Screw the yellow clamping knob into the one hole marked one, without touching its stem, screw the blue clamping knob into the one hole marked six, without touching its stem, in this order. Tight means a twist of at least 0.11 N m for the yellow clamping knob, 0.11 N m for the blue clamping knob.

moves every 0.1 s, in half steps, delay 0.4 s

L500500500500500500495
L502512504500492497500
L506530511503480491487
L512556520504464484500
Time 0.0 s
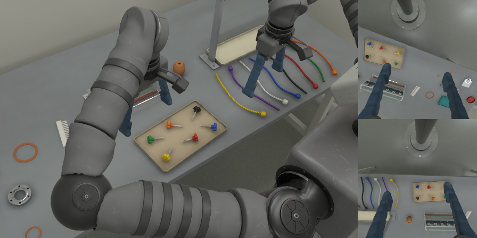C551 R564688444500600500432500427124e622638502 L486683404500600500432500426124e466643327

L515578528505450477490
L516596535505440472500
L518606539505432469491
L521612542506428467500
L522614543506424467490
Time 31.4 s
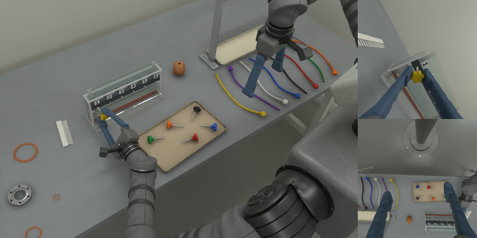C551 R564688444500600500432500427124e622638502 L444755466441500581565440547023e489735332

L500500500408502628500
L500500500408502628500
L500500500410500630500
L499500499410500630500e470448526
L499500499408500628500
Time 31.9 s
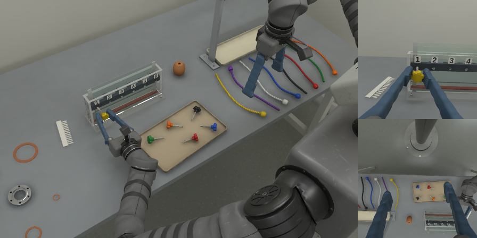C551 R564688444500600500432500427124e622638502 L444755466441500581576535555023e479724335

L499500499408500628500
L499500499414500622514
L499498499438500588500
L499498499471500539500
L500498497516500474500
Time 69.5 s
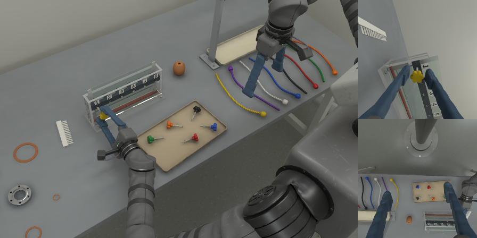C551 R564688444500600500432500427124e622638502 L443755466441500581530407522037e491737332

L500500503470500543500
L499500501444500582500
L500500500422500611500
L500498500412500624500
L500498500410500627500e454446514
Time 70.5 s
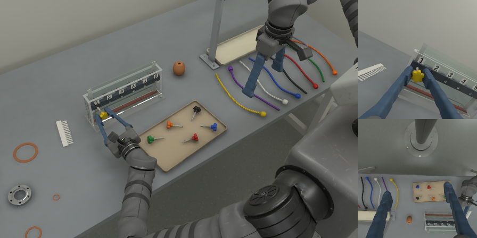C551 R564688444500600500432500427124e622638502 L443755467441500581581491559023e482727335

L501498499408500628500e471450525
L501498499408500628500e474450528
L501498499410500630500e475450529
L500498497414500622514
L498498496438500588500
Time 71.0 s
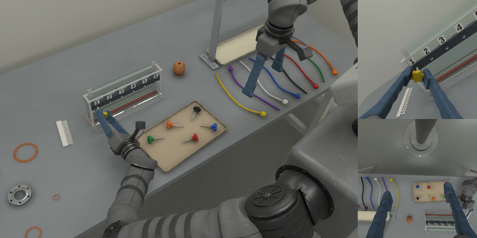C551 R564688444500600500432500427124e622638502 L443755467441500581542586530023e475717340

L500498500522500468500
hold
hold
hold
hold
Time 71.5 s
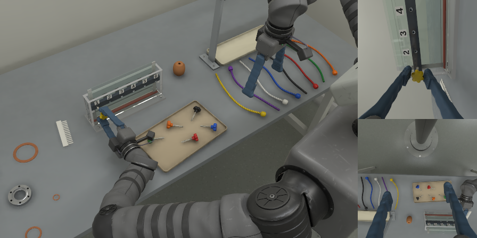C551 R564688444500600500432500427124e622638502 L444755467441500581489599492037e472710344

L500502497
L500502497504500496500
L500502497523500470500
L500500500545500438500e510520487
L500500500562500415500
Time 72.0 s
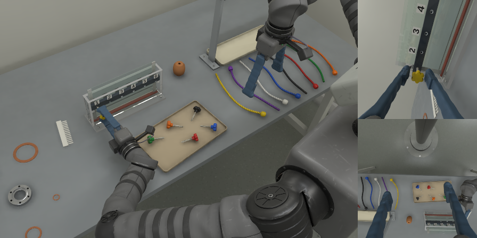C551 R564688444500600500432500427124e622638502 L443755467441500581505600503037e473713342

L499500499568500405500
L500500500570500401500
L499500499567500406500
L500500500549500431500
hold
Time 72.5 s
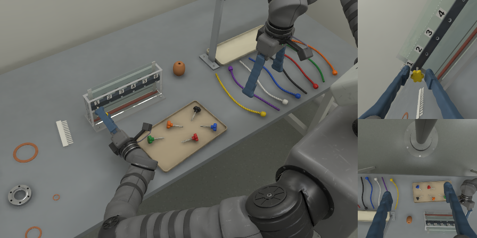C551 R564688444500600500432500427124e622638502 L443755467441500581543585531037e475717340

hold
L500500500503500497479
hold
hold
hold
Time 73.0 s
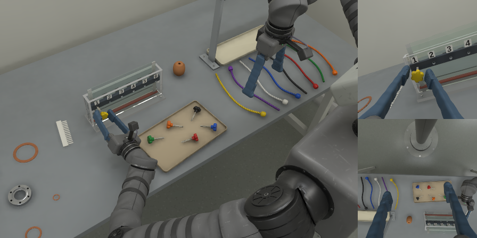C551 R564688444500600500432500427124e622638502 L443755467441500581572545552037e478722337

hold
hold
hold
L501500499500500500493
L501500499500500500504
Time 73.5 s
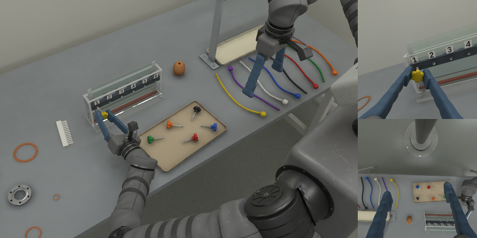C551 R564688444500600500432500427124e622638502 L443755467441500581572545553021e478722337

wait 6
L501500499495500509500
L501500499488500516500
L501500499484500523500
L500500500501500499500
hold
hold
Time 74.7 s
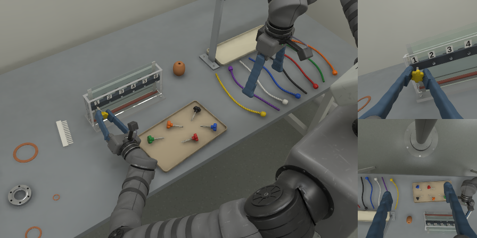C551 R564688444500600500432500427124e622638502 L443755467441500581571549551022e478722337

hold
hold
L501500499501500499521
hold
hold
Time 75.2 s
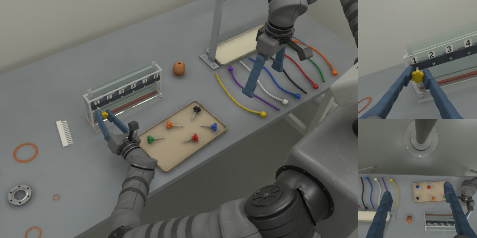C551 R564688444500600500432500427124e622638502 L443755467441500581571547552021e479723337

hold
hold
hold
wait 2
R497506500493506510500 L514498480
R494514503484512520495 L526494458
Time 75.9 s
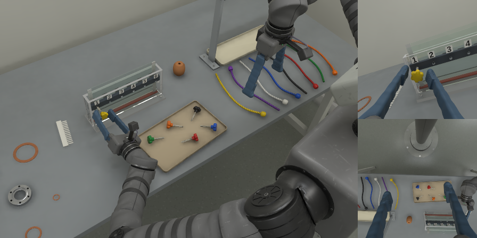C551 R564688444500600500432500427124e622638502 L443755467441500581572546552042e479723337

R490524504471520533500 L527484429500500494500
R487532507460526542490 L512472409504500487500
R483538509450532549500 L482456397507498479500
R482542510445534552488 L455444394509498470500e475428390
R480544512438536551500 L437434393510498466500
R480546512433536550495 L427432391510498463500
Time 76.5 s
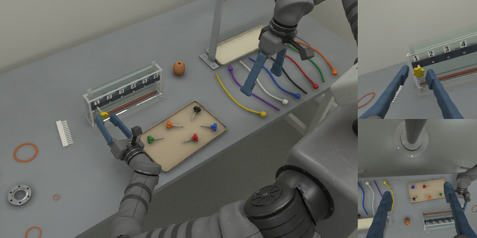C551 R563691444484598488427480434122e632650507 L447753457441501581573544553042e478721328

R482548513429536546500 L427432391510498463500
R482550516426536543494 L427430394512498464500
R482552519423534537500 L431436398509498467500
R481554523420534532493 L437442410509498470500
R479558527419534525500 L450454428506498476500
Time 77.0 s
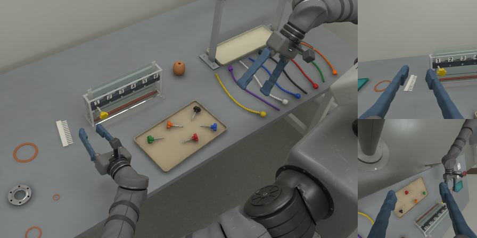C551 R559700446447573457431434472105e667678506 L435741435441510580580522556042e474705305

R478566532418534519493 L463466446505498480500
R477574536417534509500 L478478468
R477580536415532502492
R477586536416532489500e503588465
R477590536419534481492e499576466 L499500499
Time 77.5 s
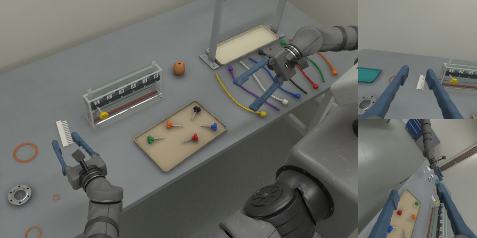C551 R555711450424530443446421530085e688689494 L424730417442517580581502558042e476689289

R477592536426536468500
R477594536432540458492
R477594536442542448500
R480590533452544443494
R482578530466542446500
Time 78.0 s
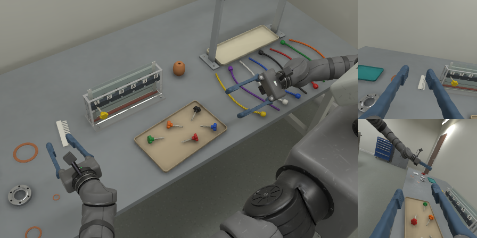C551 R550729457412506452455458578069e689706488 L422728415443518580581500558042e477687287

R486562526478540451500
R492554526488538455500e452434554
R494556527492540454494e442446550
R494566527496546444500e425464547
R495568526500548439497
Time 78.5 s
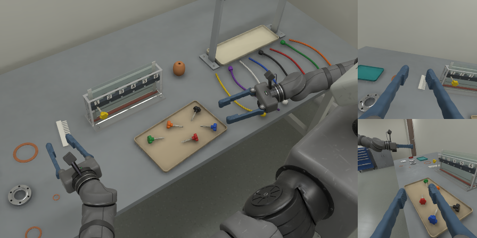C551 R545746464407527474473500596055e684701493 L422729415443518580581500558042e477687287

R499564521507546440500
R500552517509538450500
R500536511510528463500
R499522510508518477500
hold
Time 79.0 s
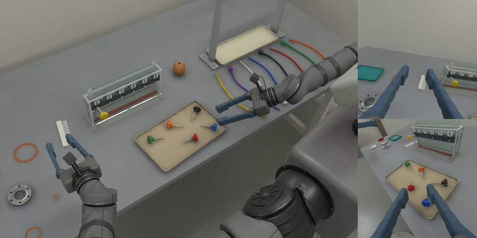C551 R543758469418558501507507600046e669695502 L422729415443518580581500558042e477687287

R500504503503504494500
hold
hold
hold
R492518503500502500492
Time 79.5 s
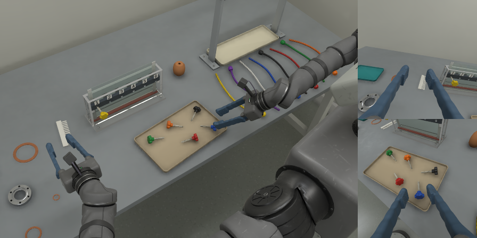C551 R544763471430570514520500598046e658697504 L422729415443518580581500558042e477687287

R485536505500504500500
R482548505500506500500
R482548505
R487544505500504500500
R489536503
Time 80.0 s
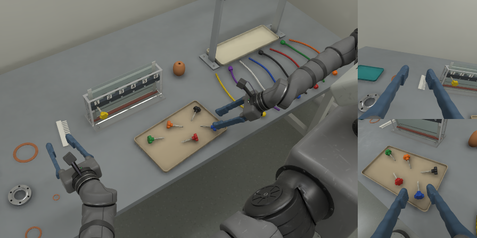C551 R543765471431571515521500598046e657699504 L422729415443518580581500558042e477687287

R494524500
hold
hold
R500502500500500500462
hold
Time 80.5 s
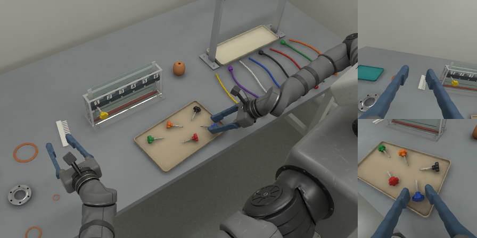C551 R540774472431571517524500597038e653704502 L422729415443518580581500558042e477687287

hold
hold
hold
hold
hold
hold
